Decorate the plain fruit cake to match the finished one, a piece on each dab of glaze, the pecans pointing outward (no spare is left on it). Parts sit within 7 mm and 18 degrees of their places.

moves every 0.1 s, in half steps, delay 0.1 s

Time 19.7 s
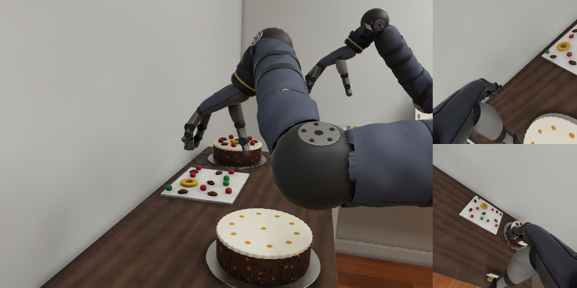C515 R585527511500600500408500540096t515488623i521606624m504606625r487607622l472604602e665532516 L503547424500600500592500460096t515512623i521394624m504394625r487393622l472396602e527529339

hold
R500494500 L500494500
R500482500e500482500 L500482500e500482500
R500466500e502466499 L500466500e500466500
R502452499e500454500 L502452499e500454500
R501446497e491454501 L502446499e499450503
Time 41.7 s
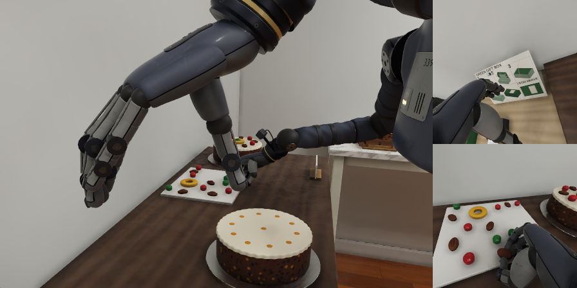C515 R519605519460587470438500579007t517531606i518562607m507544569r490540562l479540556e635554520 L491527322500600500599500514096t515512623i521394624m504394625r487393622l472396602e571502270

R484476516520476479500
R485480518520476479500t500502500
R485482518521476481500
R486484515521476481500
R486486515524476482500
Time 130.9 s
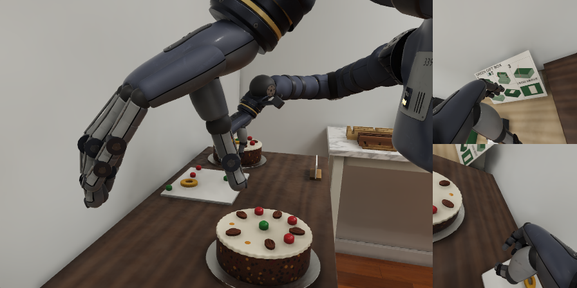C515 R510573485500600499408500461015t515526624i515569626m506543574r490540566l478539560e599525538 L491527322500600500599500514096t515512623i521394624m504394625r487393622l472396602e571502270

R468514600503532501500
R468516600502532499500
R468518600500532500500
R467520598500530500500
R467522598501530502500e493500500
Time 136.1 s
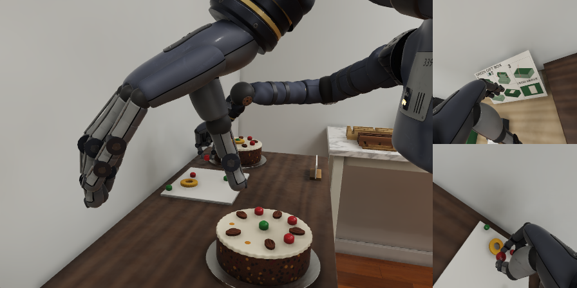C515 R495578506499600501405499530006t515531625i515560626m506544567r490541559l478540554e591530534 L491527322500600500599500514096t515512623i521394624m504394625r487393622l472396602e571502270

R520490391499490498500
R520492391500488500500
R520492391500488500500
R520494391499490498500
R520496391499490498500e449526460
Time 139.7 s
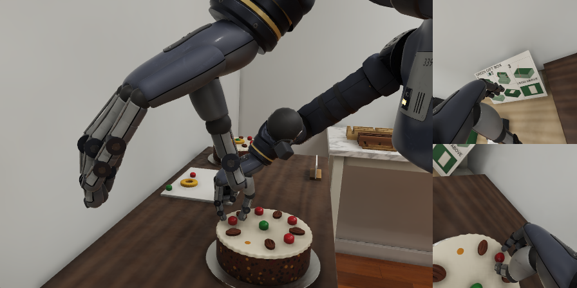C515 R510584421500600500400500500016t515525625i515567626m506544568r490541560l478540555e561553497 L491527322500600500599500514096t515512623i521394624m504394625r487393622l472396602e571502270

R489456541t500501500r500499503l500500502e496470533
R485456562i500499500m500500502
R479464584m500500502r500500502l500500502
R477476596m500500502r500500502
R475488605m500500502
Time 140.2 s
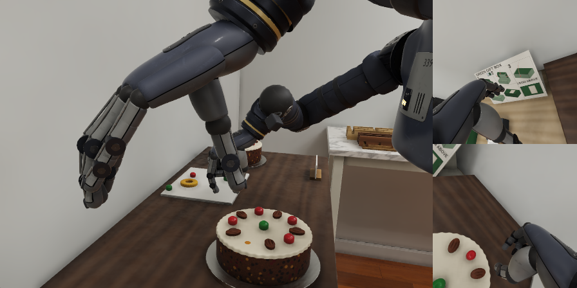C515 R506573440500600500400500500016t515525624i515569626m506544572r490539565l478540558e565544511 L491527322500600500599500514096t515512623i521394624m504394625r487393622l472396602e571502270

R475496605m500500502r500501502l501499502
R474502603e554466561
R474508603m500500501e553466555
R475512605
R475514605
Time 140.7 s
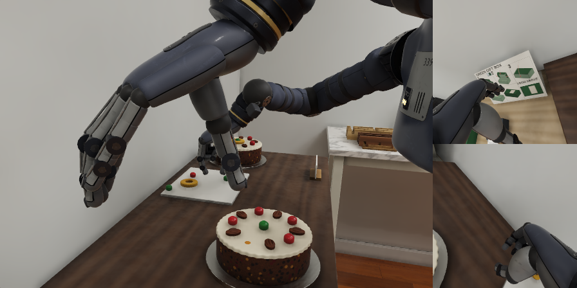C515 R500574465500600500400500500016t515525624i515569626m506544574r490540566l479539560e576537524 L491527322500600500599500514096t515512623i521394624m504394625r487393622l472396602e571502270

R474516603
R475520600
R476522602
R476524602
R475524600
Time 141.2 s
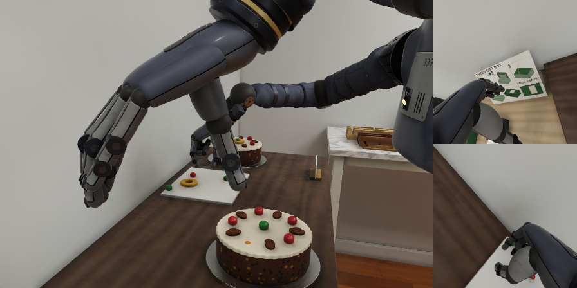C515 R493579493500600500400500500016t515525624i515569626m506544574r490540566l479539560e587532532 L491527322500600500599500514096t515512623i521394624m504394625r487393622l472396602e571502270

R475526600
R475530600e503490505
R476532599
R476534599
R476536595
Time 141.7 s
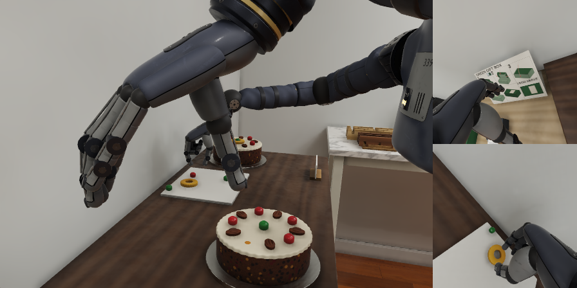C515 R487587520500600500400500500016t515525624i515569626m506544574r490540566l479539560e589529534 L491527322500600500599500514096t515512623i521394624m504394625r487393622l472396602e571502270

R477536585
R482534568
R489530548
R494524529
R498514513
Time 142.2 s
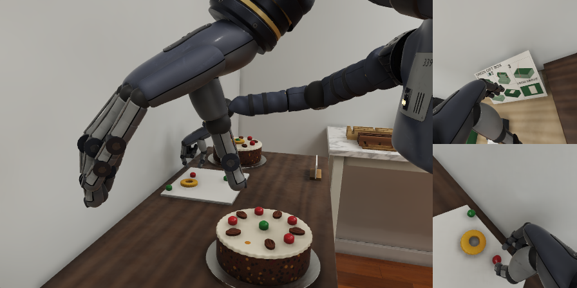C515 R482596538500600499400500500016t515525624i515569626m506544574r490540566l479539560e584532531 L491527322500600500599500514096t515512623i521394624m504394625r487393622l472396602e571502270

hold
R500500500
hold
R500502500
R500512500
R500522500
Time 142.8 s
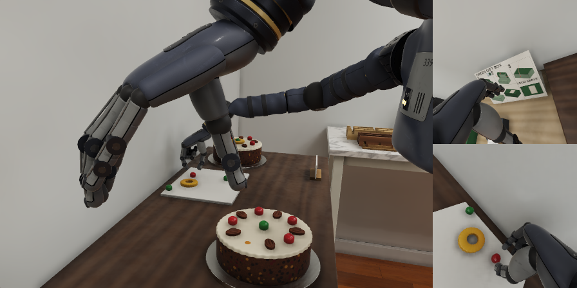C515 R482598539500600500400500500016t515525624i515569626m506544574r490540566l479539560e583534530 L491527322500600500599500514096t515512623i521394624m504394625r487393622l472396602e571502270

R500524500
R500522500
R500516500
R500510500
hold
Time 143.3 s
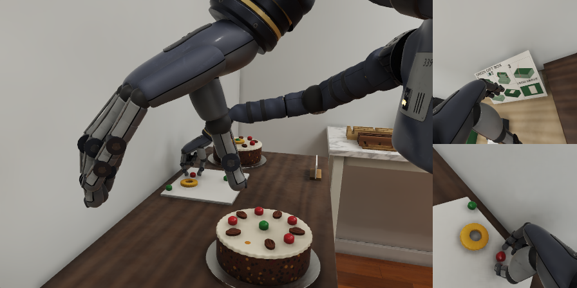C515 R482603539500600500400500500016t515525624i515569626m506544574r490540566l479539560e582536528 L491527322500600500599500514096t515512623i521394624m504394625r487393622l472396602e571502270

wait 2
Rt500505500i500494500
hold
Rt500505500i500494500
Rt500504500i500494500
Rt500504500i501494500
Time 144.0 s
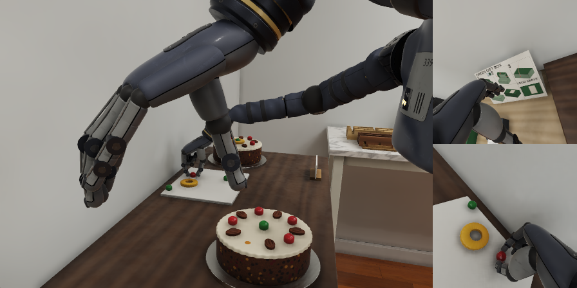C515 R482603539500600500400500500009t515530624i515563626m506544574r490540566l479539560e582536528 L491527322500600500599500514096t515512623i521394624m504394625r487393622l472396602e571502270

Rt500502499i500496499r500500499
Rt501505498i501494497m500500498r500500497l500500498
Rm500500497
R502496499t500508498i501493498r500500497l500500497
R502486499m500500497r500500497
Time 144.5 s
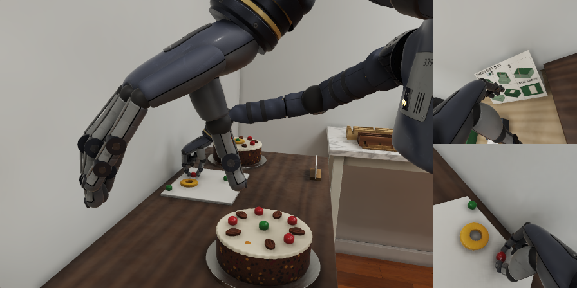C515 R482603539500600500400500500007t515530624i516561625m506544573r490540564l479539558e582536528 L491527322500600500599500514096t515512623i521394624m504394625r487393622l472396602e571502270

R503474494500498500500m500500497l501500498
R504460484500496500500m500500497r500500497l501501498
R509452467500496500500
R514446448500494500500t501507499m500500497r499501498l500501498
R519446429500492500500e525474520
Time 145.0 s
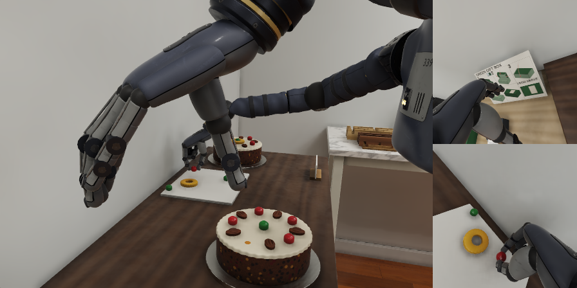C515 R483595535500600500400500498007t515531624i515561626m506544568r491540560l479540555e585533531 L491527322500600500599500514096t515512623i521394624m504394625r487393622l472396602e571502270

R523450413500492500500e522476517
R526458402499494498500
R528464396499494498500
R528472396500492500500
R528476396500492500500
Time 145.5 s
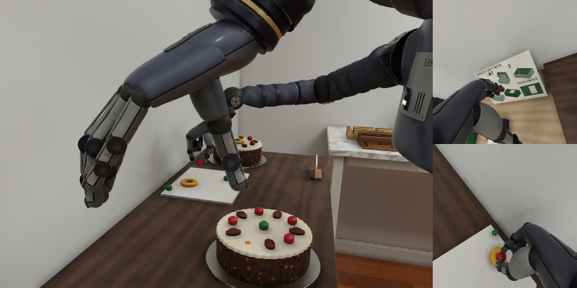C515 R490582509500600500400500491007t515531625i515561626m506544566r490541559l479541554e590528535 L491527322500600500599500514096t515512623i521394624m504394625r487393622l472396602e571502270

R528480393499492498500
R527482392499492498500
R527484392499494498500
R528486393500494500500
R527490392500492500500e466520478
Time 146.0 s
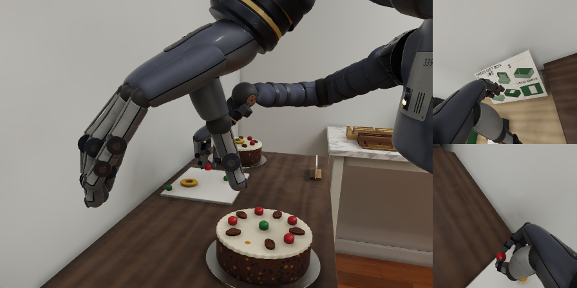C515 R496577483500600500401500485007t515531625i515561626m506544566r490541559l479541554e587531532 L491527322500600500599500514096t515512623i521394624m504394625r487393622l472396602e571502270

R529492391497492499500e459518473
R527492392497492499500
R528494393500492500500
R530496392502494499500
R529498391500494500500
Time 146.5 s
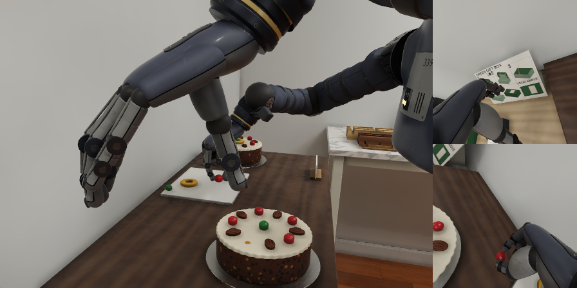C515 R504575454500600500402500478007t515531625i515561626m506544566r490541559l479541554e576538524 L491527322500600500599500514096t515512623i521394624m504394625r487393622l472396602e571502270

R529500391500492500500
R529502391500492500500
R527502392500492500500e447524424
R528506393499494498500e451522420
R527510399500494500500e461522421
